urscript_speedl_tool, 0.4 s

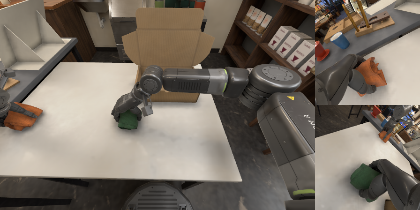R -118 435 273, 0 100 0, -100 0 -6, 68, tips 15 7 124, 21 91 125, 4 90 125, -12 89 121, -27 97 106. L -569 431 282, 5 98 21, 100 -5 1, 68, tips 15 -6 125, 21 -87 126, 4 -89 125, -12 -91 121, -28 -97 106. Base. Head 0 43. Camera 425, 0 78 62, 100 0 0

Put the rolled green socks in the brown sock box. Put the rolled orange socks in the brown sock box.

speedl(in_tool([0.000, 0.000, 0.000, 0.00, 0.00, 0.00]), a=5) # right
rq_move(136) # right
set_thumb([0.002, 0.038, -0.002]) # right
set_index([0.000, -0.017, 0.000]) # right
set_middle([0.000, -0.009, 0.000]) # right
set_ring([0.000, -0.009, 0.000]) # right
set_little([0.000, -0.037, 0.008]) # right
speedl(in_tool([0.000, 0.000, 0.000, 0.00, 0.00, 0.00]), a=5) # left
rq_move(145) # left
set_thumb([0.002, -0.046, -0.005]) # left
set_index([0.000, 0.023, -0.003]) # left
set_middle([0.000, 0.015, -0.002]) # left
set_ring([0.000, 0.024, 0.000]) # left
set_little([0.000, 0.041, 0.007]) # left
set_base([0.000, 0.000, 0.000])
set_head([0.00, 0.00])
